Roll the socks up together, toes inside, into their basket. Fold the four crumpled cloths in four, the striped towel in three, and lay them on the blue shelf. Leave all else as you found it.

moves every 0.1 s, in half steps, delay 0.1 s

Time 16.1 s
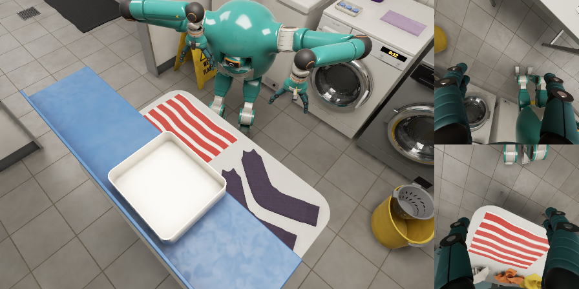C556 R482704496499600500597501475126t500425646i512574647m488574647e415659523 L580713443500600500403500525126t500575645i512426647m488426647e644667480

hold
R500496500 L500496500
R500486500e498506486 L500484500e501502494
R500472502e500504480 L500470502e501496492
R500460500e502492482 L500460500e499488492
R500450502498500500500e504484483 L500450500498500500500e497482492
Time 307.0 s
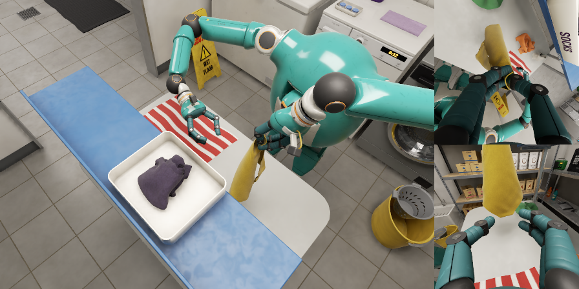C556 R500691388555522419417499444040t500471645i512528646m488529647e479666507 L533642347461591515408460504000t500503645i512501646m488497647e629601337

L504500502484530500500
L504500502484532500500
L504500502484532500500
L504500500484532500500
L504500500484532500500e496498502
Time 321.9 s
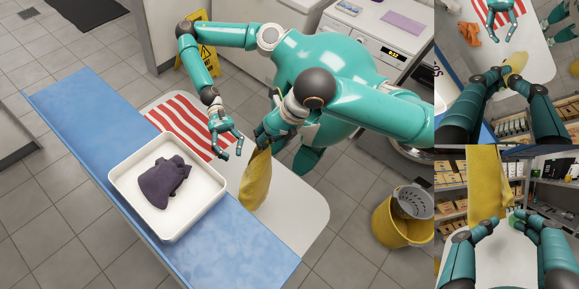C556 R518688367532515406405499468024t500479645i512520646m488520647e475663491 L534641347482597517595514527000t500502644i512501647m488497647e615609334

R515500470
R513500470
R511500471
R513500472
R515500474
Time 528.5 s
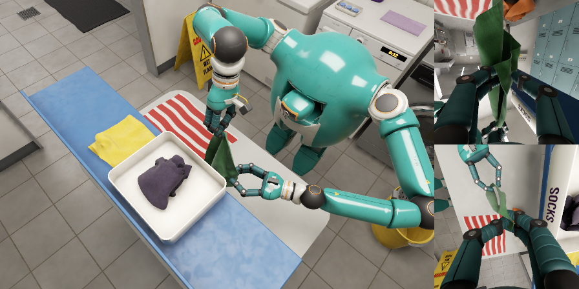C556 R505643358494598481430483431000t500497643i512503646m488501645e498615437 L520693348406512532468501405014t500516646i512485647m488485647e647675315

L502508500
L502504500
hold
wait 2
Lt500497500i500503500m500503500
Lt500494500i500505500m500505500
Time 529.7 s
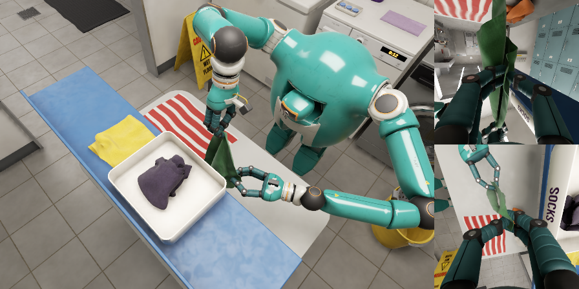C556 R505643358494598481430483431000t500497643i512503646m488501645e498615437 L521694348406512532468501405000t500508646i512493647m488492647e648677316

Lt500494499i500507499m500506499
Lt500497499m500507499
Lt500487494i500511495m500510496
Lt500475485i500520489m500519490
Lt500465476i500528483m500526484
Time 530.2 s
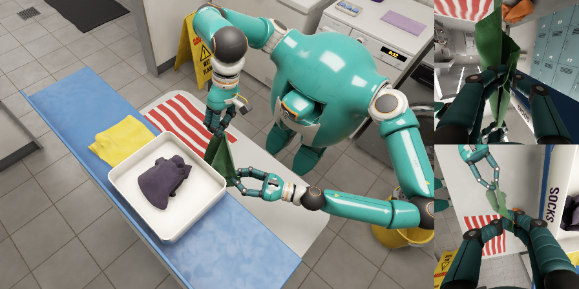C556 R505644358494598481430483431000t500497643i512503646m488501645e498615437 L521694348406512532468501405000t500507647i512494648m488495648e648677316

Lm500526484
hold
hold
Lm500523486
hold
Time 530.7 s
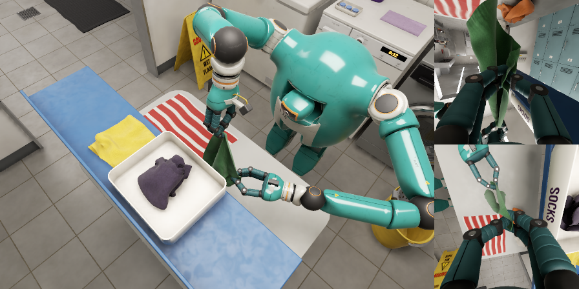C556 R505644358494598481430483431000t500497643i512503646m488501645e498615437 L521694348406512532468501405000t500504646i512495647m488498646e648677316

hold
hold
hold
R501504506 L506496495496502496500
R501510510498500498500 L513492493493504491500
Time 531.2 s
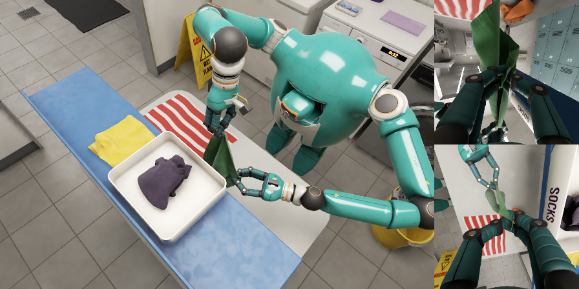C556 R505644358494598481430483431000t500497643i512503646m488501645e498615437 L521694348406513532468500405000t500504646i512495647m488498646e648677316

R500512514498500496500 L517490492491504487500
R500514516498500496500 L517488490491504487500
R502516514498500496500 L519486490490506485500
R502518514495500494500 L521488490488506483500
R502520518495500494500 L523486489488506483500
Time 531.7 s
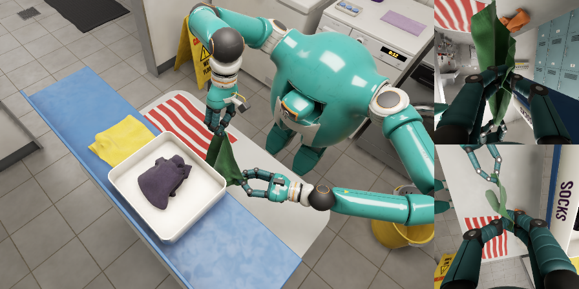C556 R505647362497598479430483431000t500497643i512503646m488501645e494617441 L526691345410527534463496407000t500504646i512495647m488498646e650661314

R502522520497500494500 L525486491486506481500e507430507
R504524522497500494500 L525484493486506479500e505426511
R506526521495500494500 L527484493485506477500
R507526523495500492500 L528482495483508478500
R507534523495500492500 L530486495483508476500
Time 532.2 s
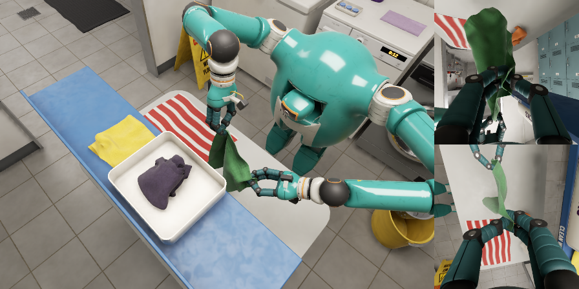C556 R507654367502597474429483432000t500497643i512503646m488501645e488621449 L533688343418547534457491410000t500504646i512495647m488498646e651640317

R509532523495500492500 L528484497483508476500
R511532525495498492500 L528484499481508476500
R513534525495498492500 L528484503481508476500
R513534525495500494500 L529484505483506476500
R513534523495500494500 L527486507483506476500
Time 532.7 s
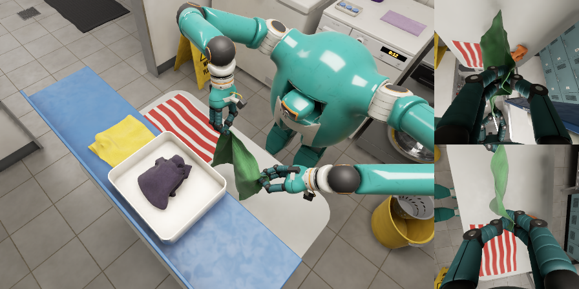C556 R510663374509595470428485432000t500497643i512502646m488501645e482627458 L541684342433568530448487415000t500504645i512496647m488498646e652626321

R513532523495500494500 L527488509483508478500
R511532523497500494500 L525488511486508479500
R512530521497500494500 L523488512488506479500
R512528519497500494500 L521490512488504481500
R510526517497500494500 L521492512488504483500
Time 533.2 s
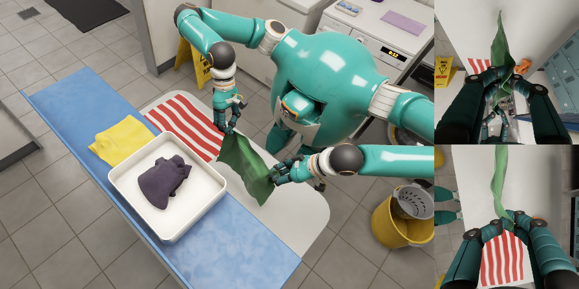C556 R514672380513593467428486432000t500497643i512502646m488501645e479632466 L548681345450583523441487420000t500503645i512496647m488497646e651618325

R510526515498500496500 L519492512488506485500
R512524515498500496500 L515494512491506487500
R510522515498500496500 L515494512493504487500
R509518513498500496500 L513494511493504489500
R505512508 L509496507495502492500
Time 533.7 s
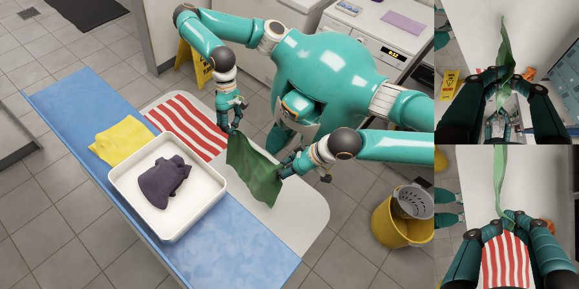C556 R517678384516592465427487433000t500497643i512502646m488501645e477635471 L554679348462591517436488424000t500503645i512496647m488497646e649614327

R502504502
hold
hold
hold
hold
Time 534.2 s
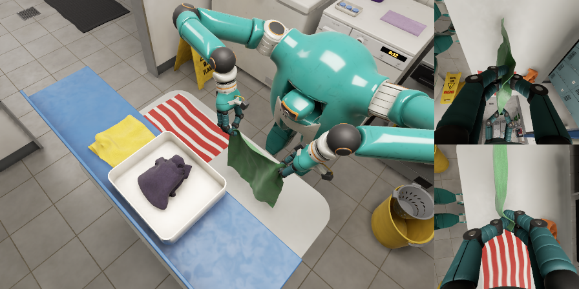C556 R517679384517592464427487433000t500497643i512502646m488501645e477636472 L554679348464592516435488425000t500503645i512496647m488497646e648612328

hold
hold
hold
hold
hold
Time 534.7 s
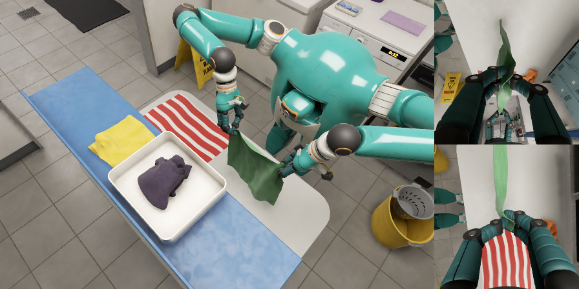C556 R517679384517592464427487433000t500497643i512502646m488501645e477636472 L554679348464592516435488425000t500503645i512496647m488497646e648613328

hold
hold
R496510500 L502510496
R494520503 L501520494
R492524501 L501524492
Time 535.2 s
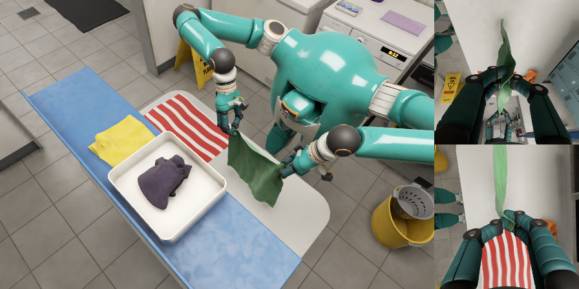C556 R517680384517592464427487433000t500497643i512502646m488501645e477636472 L555681348464592516435488425000t500503645i512496647m488497646e648613327

R490522497e498504504 L499520492
R489520493 L495520490e492500499
R489518489 L489520487
R484518484 L484516484
R480518480 L482518480
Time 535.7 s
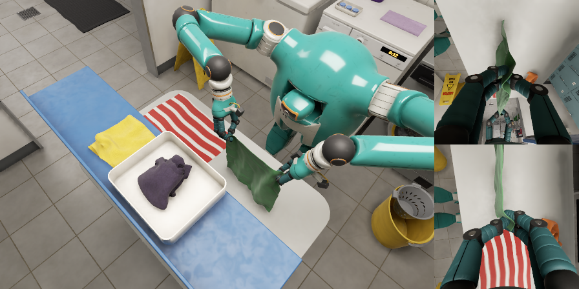C556 R514686383517592464427487433000t500497643i512502646m488501645e476639472 L553686345464592516435488425000t500503645i512496647m488497646e646614326

R479520476 L477518476
R477520476 L475520477
R477522474 L477522474
R477526476 L477526476
R477530476 L477528476
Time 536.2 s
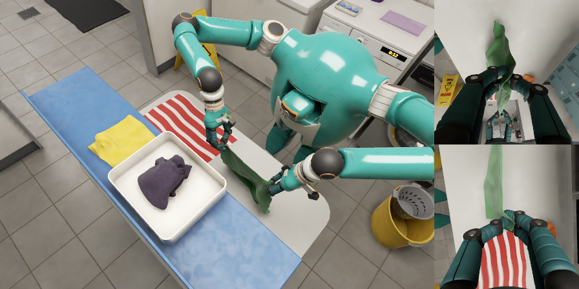C556 R508692376517592465427488433000t500497643i512502646m488501645e476642468 L547692339464592516435488425000t500503645i512496647m488497646e640617324

R475530477 L477530474
R475530475 L477530474
R477532474 L477532476
R479532476 L478532478
R480532480 L479532478
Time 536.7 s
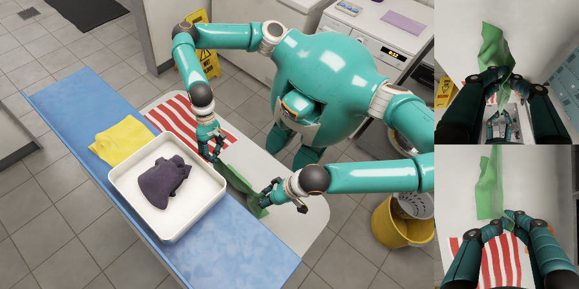C556 R502700370517592465427487433000t500497643i512502646m488501645e476648464 L541700332464592516435488425000t500503645i512496647m488497646e633622322

R480532482 L482532480
R482532482 L482532482
R484532482 L484532484e477516496
R486532483e501510488 L484530484e478512498
R486530485 L486530485
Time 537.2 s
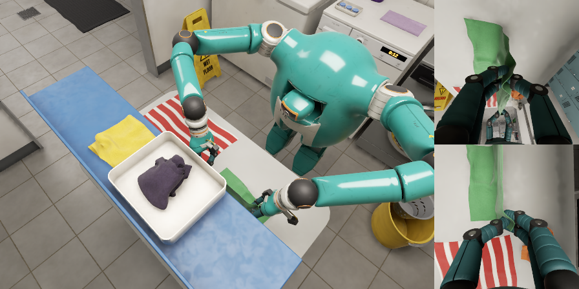C556 R497709365517592465427488433000t500497643i512502646m488501645e476653459 L536709327464592516435488425000t500503645i512496647m488497646e626627321

R486524485 L489528487
R489526487 L489526487
R491526489 L489524489
R491524491 L491522491
R491522493 L491522491
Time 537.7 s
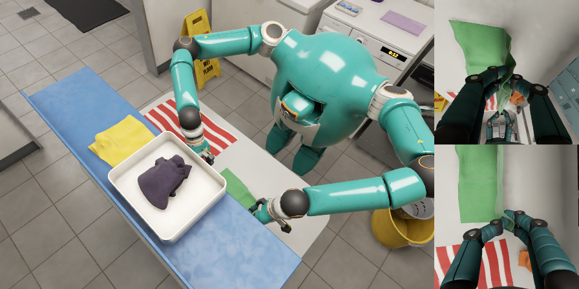C556 R493716362517592465427487433000t500497643i512502646m488501645e476656456 L533716324464592516435488425000t500503645i512496647m488497646e622632320

R491522493 L493522491
R493520493 L493520493
R495512494 L496512496
hold
hold
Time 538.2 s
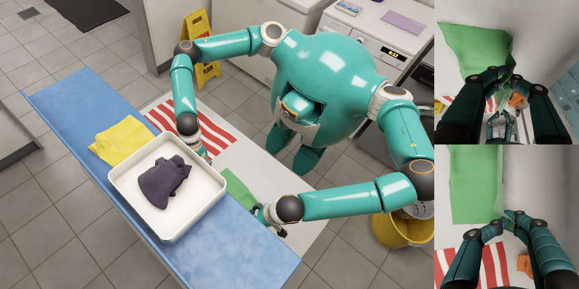C556 R492721360517592465427487433000t500497643i512502646m488501645e477659454 L531721322464592516435488425000t500503645i512496647m488497646e619635320

hold
hold
hold
R507500505498500500500 L506500503498500502500
R513500513496502502500 L511500509
R516502516496502504500 L513502511496498502500
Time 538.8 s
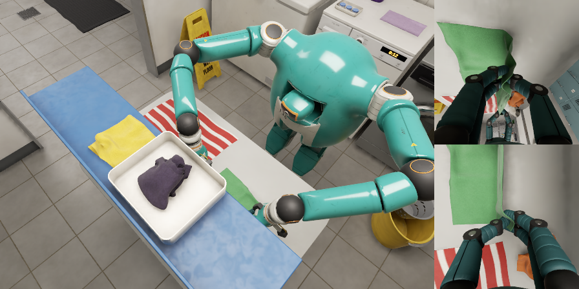C556 R492721360517592464427487433000t500497643i512502646m488501645e477659455 L531721323464592516435487425000t500503645i512496647m488497646e620635319

R516502516496502504500 L515504512496498502500
R518504516496502502500 L515504512496498504500
R520504516496502502500 L517504512494498505500
R522506520494502505500 L518506514494496505500
R522508522494504505500 L520508516494496505500
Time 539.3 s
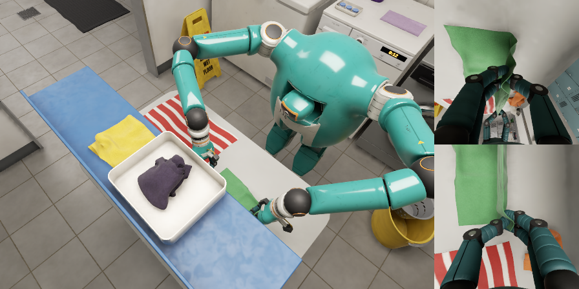C556 R497721364513591461427482435000t500497643i512502646m488501645e476658460 L535721326460591512437482424000t500503645i512496647m488497646e624631320

R522510522494504505500 L520508518494498505500
R524510521495504507500 L522510518494498505500
R527514523495504507500 L524516515492496505500
R527518525493504507500 L524518517493496507500e506490503
R525522523493504507500 L522520520495496507500e519514492
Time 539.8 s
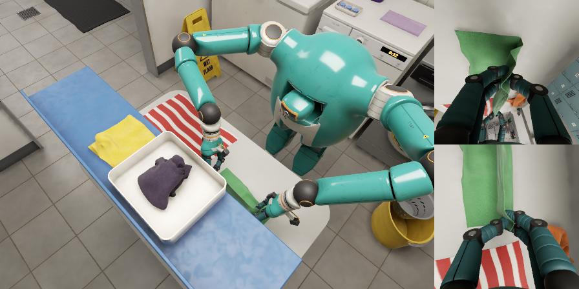C556 R504724370507589455426475438000t500497643i512502646m488501645e475659465 L541724330455589505441475424000t500503645i512496647m488497646e626626321

R524524521493504507500 L522524516494496505500e525528485
R524526519495504507500 L519524512493496507500
R522526518495504507500 L517526512493496507500
R520524516493504507500 L515524512493496507500
R518526514492502505500 L515526510493496507500
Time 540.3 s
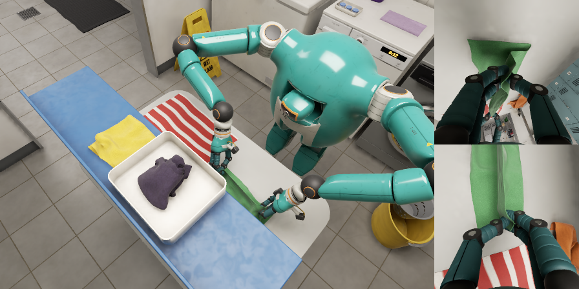C556 R510730376499586450425466443000t500497643i512502646m488501645e474663468 L547730335450587499445467423000t500503645i512496647m488497646e631632318

R513526511494502505500 L513524507493496507500
R511524507494504505500 L511522505494496505500
R509522505494504505500 L508522503496498504500
R507522505496502504500 L506522503496498504500
R504522504496502504500 L504522502494498505500
